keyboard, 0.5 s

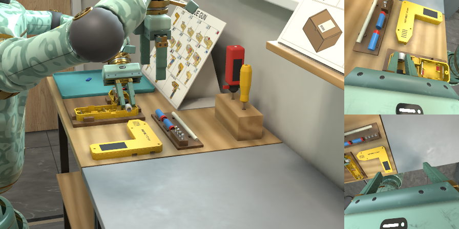R -37 355 1205, 0 100 1, 32 1 -95, 110. L -120 568 1548, 22 69 -69, -95 0 -31, 19. Base. Camera 616, 1 36 93, 100 -2 0

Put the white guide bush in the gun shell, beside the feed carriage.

L> z15
